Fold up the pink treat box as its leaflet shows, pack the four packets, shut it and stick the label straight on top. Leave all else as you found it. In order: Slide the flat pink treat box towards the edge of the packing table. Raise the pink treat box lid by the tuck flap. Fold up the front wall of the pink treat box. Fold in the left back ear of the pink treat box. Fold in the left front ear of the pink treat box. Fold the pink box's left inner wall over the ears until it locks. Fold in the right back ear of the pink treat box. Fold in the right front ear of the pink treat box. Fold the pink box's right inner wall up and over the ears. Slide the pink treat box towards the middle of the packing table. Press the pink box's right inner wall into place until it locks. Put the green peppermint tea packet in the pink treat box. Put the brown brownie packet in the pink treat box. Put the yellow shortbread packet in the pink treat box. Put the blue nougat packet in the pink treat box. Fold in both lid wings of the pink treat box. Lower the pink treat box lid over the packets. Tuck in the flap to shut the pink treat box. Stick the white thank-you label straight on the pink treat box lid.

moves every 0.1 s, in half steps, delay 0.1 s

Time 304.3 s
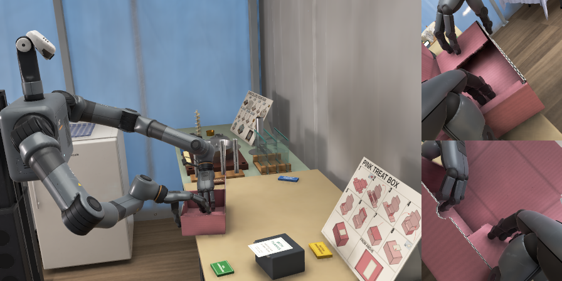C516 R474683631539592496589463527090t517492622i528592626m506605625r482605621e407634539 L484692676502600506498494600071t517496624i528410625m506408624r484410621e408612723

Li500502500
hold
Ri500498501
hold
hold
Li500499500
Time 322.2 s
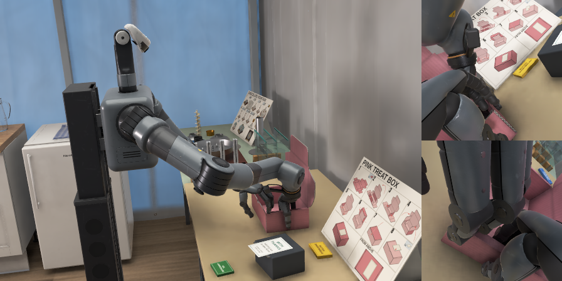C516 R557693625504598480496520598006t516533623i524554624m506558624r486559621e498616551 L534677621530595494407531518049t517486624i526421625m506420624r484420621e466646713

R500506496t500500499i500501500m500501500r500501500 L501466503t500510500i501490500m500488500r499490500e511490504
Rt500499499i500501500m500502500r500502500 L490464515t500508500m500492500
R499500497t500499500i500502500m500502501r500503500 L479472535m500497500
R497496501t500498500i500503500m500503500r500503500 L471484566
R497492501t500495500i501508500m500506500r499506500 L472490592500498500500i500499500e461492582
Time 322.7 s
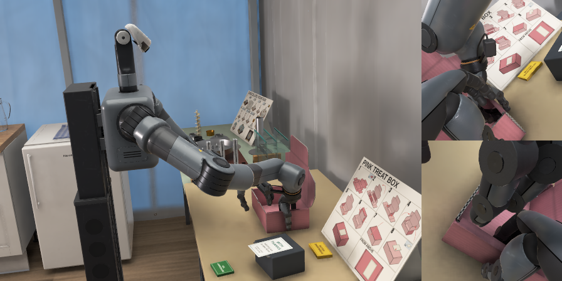C516 R557693624503598480496520598010t515531623i524557625m506560624r486561621e498616550 L531670626530595494407531518069t517496624i527411625m506410624r484410621e464644721

R499478502t501489500i501514500m500511500r499510500 L475496602499488502500e454490579
R502458501t501485500i502518500m500514500r499513500 L479498603498476506500e448494564
R502432501t501482500i502518500m500517500r499514500 L480498604496466505500e446498548
R497416497t501482500i502518500m500517501r499516500 L480498604495458507500e445500539
R484416479t500482500i502517500m500518500r498518500 L482498604495452507500e449500528
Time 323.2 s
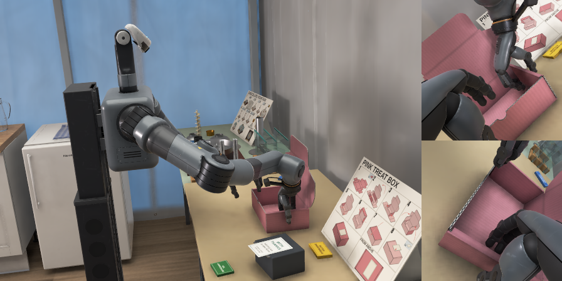C516 R557684624504598480496520598044t516516623i526577625m506576624r485576621e498612548 L525669651529596496404529503070t517497624i527410625m506410624r484410621e452643736

R471428457t501485501i502517500m500518500r498519500 L483498603495450507500e452502520
R457444437503496503500t500489500r499512500 L482498600495448509500e454504515
R447456425505492504500r499506500 L483496596495446509500e459506508
R441468418506490502500m500502500 L482498594495446509500e463506503
R439476417507488503500 L478500592495446509500e465506502
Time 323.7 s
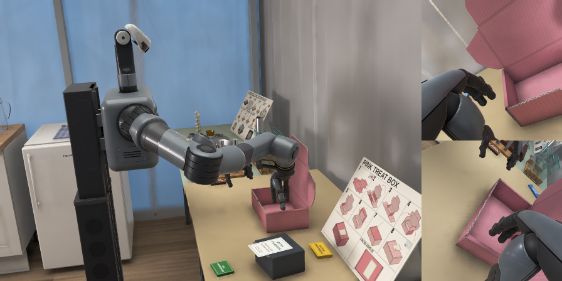C516 R548666611504598482493518598088t517494624i528599625m506599624r483599621e490600534 L520668679522598502412521458070t517497624i527410625m506410624r484410621e439643742

R436486419509486505500 L476502592495446507500
R431494421509484505500 L475504591495446507500
R429500422509484505500 L473504590495446509500
R429500427509484505500 L472502588495448509500e472506496
R436502438509486505500 L475500578495454507500e477504498
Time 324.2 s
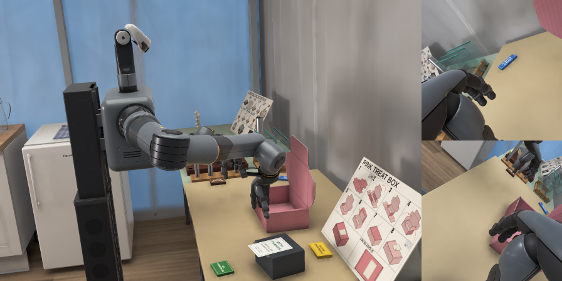C516 R531662590503600491480510597089t517494623i528600625m506600624r483600621e470584521 L513668704513599504441511420070t517497624i527410625m506410624r484410621e428645742

R446504450507490505500 L479500569495460507500
R448508455505490504500 L482500566496464505500e465536444
R438514449505490504500 L478498577498460506500e454562389
R424520442505490504500 L468502593497456507500e465560372
R419530442 L465508600497456507500e484540394
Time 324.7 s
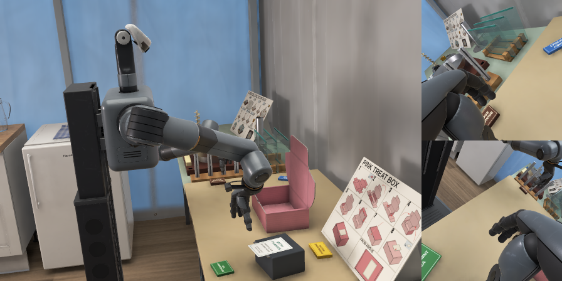C516 R514663575500600498469502595089t517494623i528600625m506600624r483600621e459567520 L507667724506600503476504403070t517497624i527410625m506410624r484410621e419652730

R427538449502496501500 L465518598497460507500e499524423
R449540466 L476528576498470506500e500510453
R473540481 L486536548499482504500e496504482
R488528491 L493524523501490503500
L498510506
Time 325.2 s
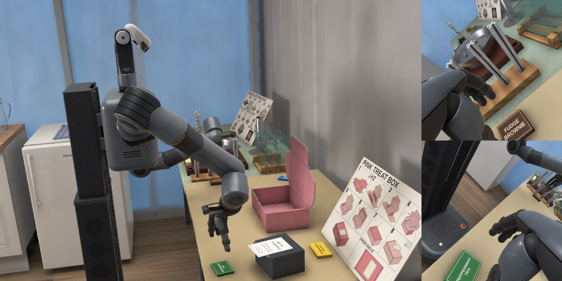C516 R498673564499600500466500594089t517494623i528600625m506600624r483600621e455560522 L499673746500600499506499400070t517497624i528410625m506410624r484410621e417658712

hold
hold
R499518502498502499500t500502500i500498500m500498500r500499500 L500500500
R499540504498504499500t500505501i500497501
R497560503500506500500t500501500i500499500m500499500
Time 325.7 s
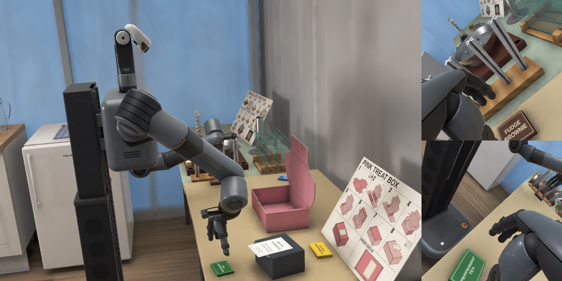C516 R497677564499600499467500594087t517495624i528598625m506599624r483599621e456564521 L498674747499600500508500400070t517497624i528410625m506410624r484410621e417658712

R497570503r500499500
R495564502501502498500
R499550502
R500536500
R500524500
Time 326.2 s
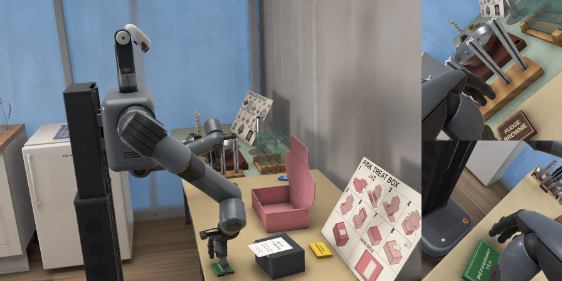C516 R496692565500600500469500595086t517495623i528598625m506598624r483598621e458575518 L499674746499600500508500400070t517497624i528410625m506410624r484410621e417658712

hold
hold
R501500498t500503500i500497500m500496501r500498500
R501496498t500505500i500495500m500494501r500496500
Rt500505500i500495500r500496500
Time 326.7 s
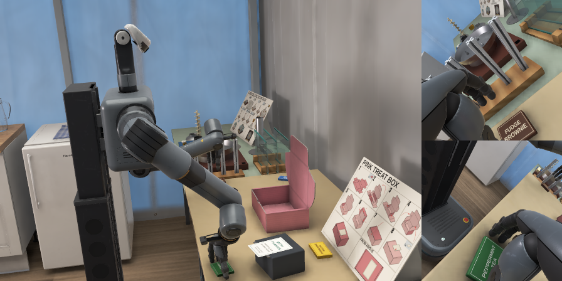C516 R496695565500600500469500595085t517496624i528597625m506598624r483598621e458578518 L499674746499600500508500400070t517497624i528410625m506410624r484410621e417658712

R500498500t500505500i500495500m500495500r500496500
Rt500505500i500495500m500495500r500496500
Rt500505500i500495500m500495500r500496500
Rt500505500i500495500m500495500r500495500
Rt500501500i500495500m500495500r500495500
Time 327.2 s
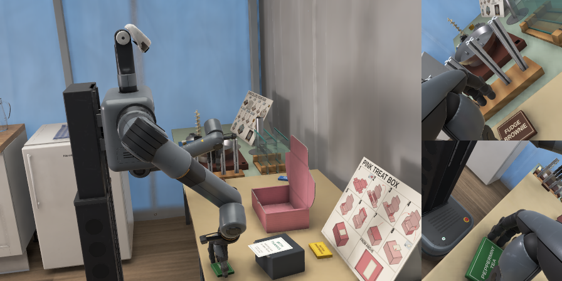C516 R496694565500600500469500595068t517504624i527589625m506589625r483591621e458577518 L499674746499600500508500400070t517497624i528410625m506410624r484410621e417658712

Rt500503500i500499500m500499500r501493500
Rt500508500i500498500
Rt500510500i500498500
Rt500510500i500496500m500498499r500499500
Rt500510500i500495500m500497499
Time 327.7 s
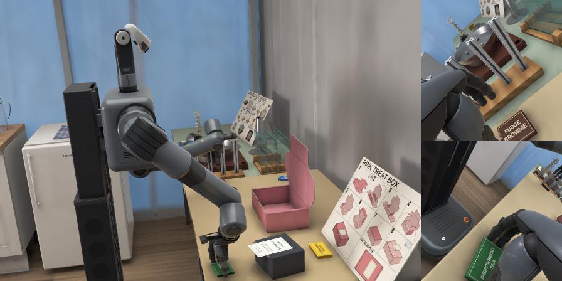C516 R496694565500600500469500595065t517505623i527587625m506587624r484585621e458577518 L499674746499600500508500400070t517497624i528410625m506410624r484410621e417658712

hold
Rm500497500
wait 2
R500476500
R503450503
R516430514t501507500i500495500m500496500
R530418528500502500500t500506500i500495500m500495500r500499500
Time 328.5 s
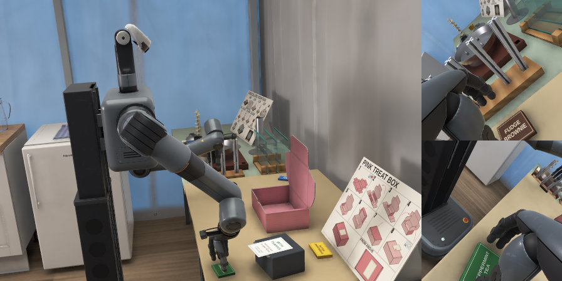C516 R497689565500600500469500595054t517513623i527583625m506585624r484584621e457572518 L499674746499600500508500400070t517497624i528410625m506410624r484410621e417658712

R544424542499506502500t499500500i500498500m500498500r500498500
R532458533t500503500i500495500m500495500r500495500
R512488513t500503500i500495500m500495500
Rr500495500
Rt500503500i500495500m500495500r500495500
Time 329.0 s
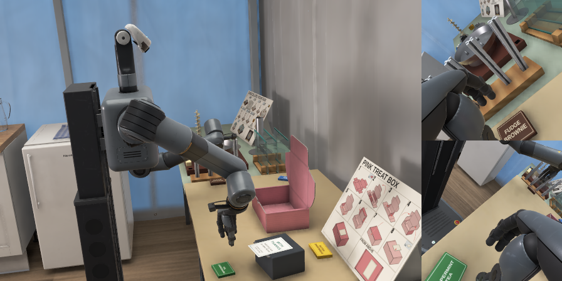C516 R504674572499600499472501596040t517519623i526575625m506577624r485579621e457566520 L499674746499600500508500400070t517497624i527410625m506410624r484410621e417658712

Rt500503500i500495500m500495500r500495500
Rt500503500i500495500m500495500r500495500
Rt500503500i500495500m500495500r500494500
Rt500503500i500495500m500496500r500494500
Rt500504500i500495500m500495500r500494500
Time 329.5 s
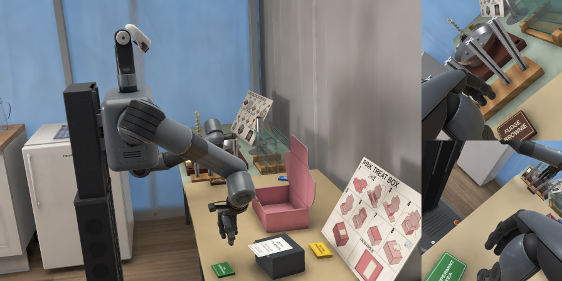C516 R504674572499600499472501596030t517523624i525568625m506570624r485572621e457566520 L499674746499600500508500400070t517497624i528410625m506410624r484410621e417658712

Rt500504500i500495500m500495500r501494500
Rt500504500i500495500m500495500r501494500
Rt500504500i500495500m500495500r501494500
Rt500504500i500495500m500495500r501494500
Rt500504500i499495500m500495500r501494500
